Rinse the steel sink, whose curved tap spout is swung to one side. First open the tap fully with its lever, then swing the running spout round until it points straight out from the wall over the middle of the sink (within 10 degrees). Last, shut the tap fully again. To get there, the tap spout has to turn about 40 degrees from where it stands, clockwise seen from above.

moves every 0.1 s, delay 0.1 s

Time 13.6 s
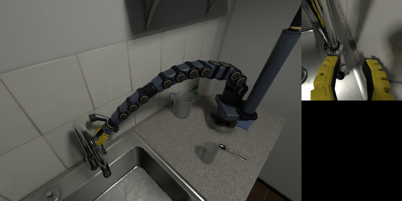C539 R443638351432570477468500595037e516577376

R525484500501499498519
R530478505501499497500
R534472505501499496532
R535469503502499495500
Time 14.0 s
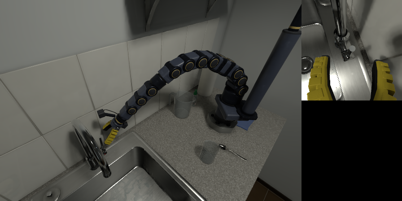C539 R456629352435573477466500594073e524562376

R532470502502499495515
R526475501501499496500
R518481499501499497500
R510490498
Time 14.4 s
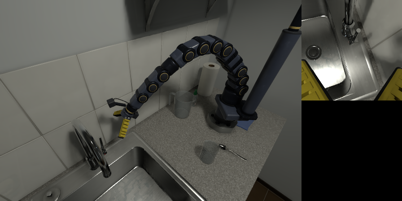C539 R467618353440576478465500594088e533549376

hold
R500500500
hold
hold
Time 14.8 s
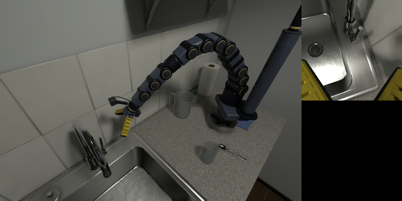C539 R468617353440577478465500594088e533548376

hold
hold
hold
hold
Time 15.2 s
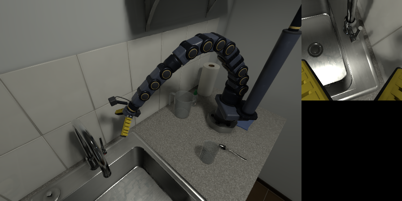C539 R468617353440577478465500594088e533548376

hold
hold
hold
hold
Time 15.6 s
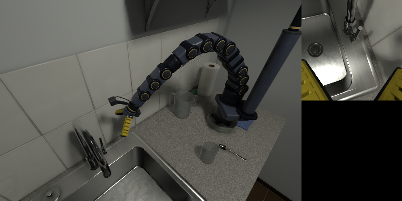C539 R468617353440577478465500594088e533548376

hold
hold
hold
hold
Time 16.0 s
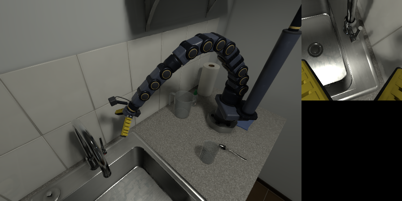C539 R468617353440577478465500594088e533548376

done
